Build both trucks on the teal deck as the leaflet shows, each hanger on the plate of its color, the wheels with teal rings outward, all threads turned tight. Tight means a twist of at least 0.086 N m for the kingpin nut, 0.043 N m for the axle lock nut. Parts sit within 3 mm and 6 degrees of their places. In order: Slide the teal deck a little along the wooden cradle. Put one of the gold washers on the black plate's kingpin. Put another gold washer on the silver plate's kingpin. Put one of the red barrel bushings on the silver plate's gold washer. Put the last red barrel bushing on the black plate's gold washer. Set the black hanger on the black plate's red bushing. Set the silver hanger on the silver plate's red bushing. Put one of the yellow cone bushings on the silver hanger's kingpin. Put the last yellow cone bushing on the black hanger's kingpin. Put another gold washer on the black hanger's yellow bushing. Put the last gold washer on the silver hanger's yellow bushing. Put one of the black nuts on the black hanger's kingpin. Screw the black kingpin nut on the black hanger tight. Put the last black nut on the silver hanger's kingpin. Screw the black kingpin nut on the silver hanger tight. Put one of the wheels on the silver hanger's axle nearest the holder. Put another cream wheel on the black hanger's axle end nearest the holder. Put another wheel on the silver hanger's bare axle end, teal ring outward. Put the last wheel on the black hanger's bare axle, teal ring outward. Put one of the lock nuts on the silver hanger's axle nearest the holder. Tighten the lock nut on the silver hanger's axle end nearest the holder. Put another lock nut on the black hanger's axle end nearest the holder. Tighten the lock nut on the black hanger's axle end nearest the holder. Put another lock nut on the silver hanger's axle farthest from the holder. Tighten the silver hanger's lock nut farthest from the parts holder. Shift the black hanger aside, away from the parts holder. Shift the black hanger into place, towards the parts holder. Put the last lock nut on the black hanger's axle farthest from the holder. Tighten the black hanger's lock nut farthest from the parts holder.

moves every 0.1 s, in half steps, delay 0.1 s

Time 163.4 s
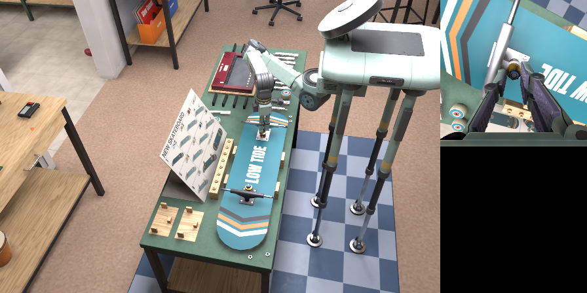C546 R529809568500600500524500403023e524770656

R500504500502390499500e498500497
R499504498500390500500e496508500
R497502499499396498500e485526495
R500502500500434500500
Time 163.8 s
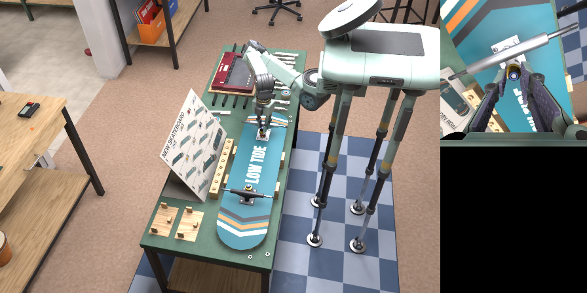C546 R529809568500600501586501448023e523770655

hold
R500500500500496500500
hold
hold
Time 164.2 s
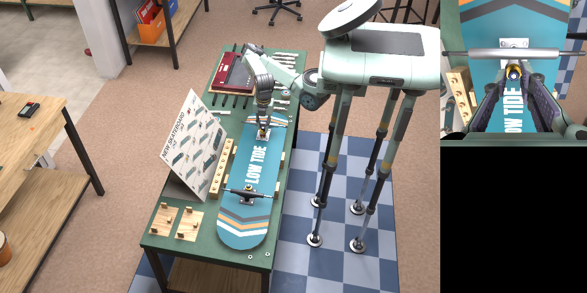C546 R529810568500600500597500475023e521774654

R500500500500544500489
R502500499500588500500e536442515
R502500499500608500500
R500500500500610500500
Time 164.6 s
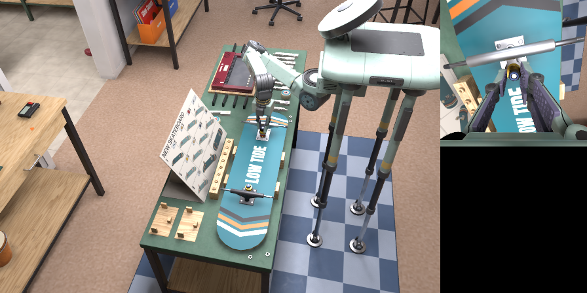C546 R528810568500600500585500448019e524768656

R500500500500610500500e528462506
R500500500501610502500e506492501
R500500500500610500494e497504499
R500500500500610500500e503496501
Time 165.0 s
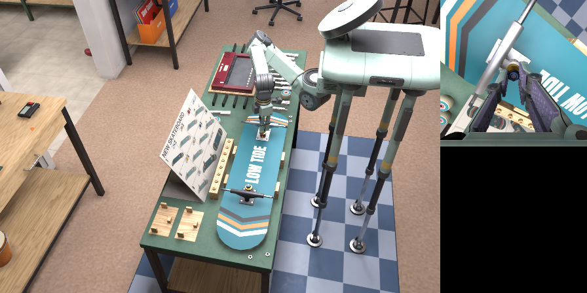C546 R529810568500600501524500403017e530760657

R500500500500610500500e506494501
R500500500501608502500e497502499
R500500500501610502500e493508500
R500500500500610500500e493510500
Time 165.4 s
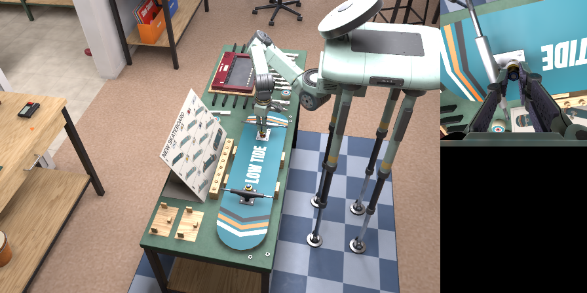C546 R529810568500600501448500414017e530760657

R500500500500608500500e499502503
R500500500500610500500e504496502
R500500500501610502500e501498502
R500500500501596502510e497502499
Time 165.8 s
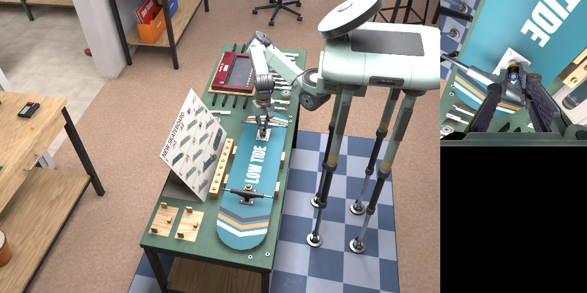C546 R529810568500600500403500476017e530760657

R500498500500522500506e482526497
R501498502500444500500
R500498500500400500500
R500496500500390500500e475536490
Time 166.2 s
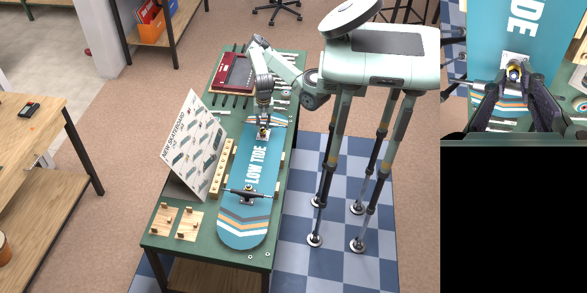C546 R529809568500600500400500496023e527765657

R500496500500390500500e496504498
R500496500500390500500e506490501
R500498500500388500500e500500500
R500500500500392500500e497504499
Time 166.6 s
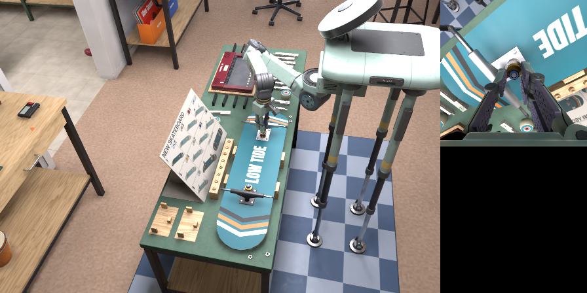C546 R529809568500600500433500426023e524769656

R500500500500390500500e500500500
R500500500502392499500e501496502
R498502501502392499500e507490503
R500504500500390500500e504496502
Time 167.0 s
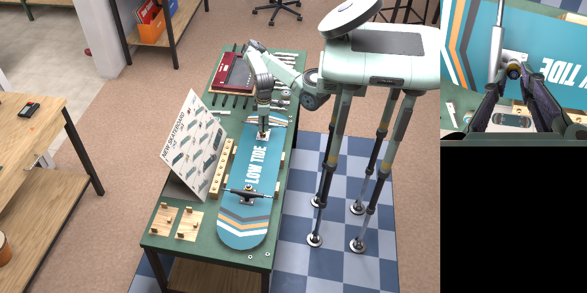C546 R529809568500600500504500400023e524769655

R500504500500392500500e501500502
R500502500500390500500e500500500
R500502500500390500500e490516495
R500504500500396500500
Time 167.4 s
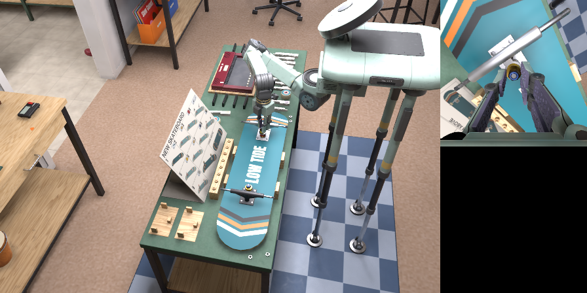C546 R529809568500600500573500432023e524769656

R499504498500432500500
hold
hold
hold
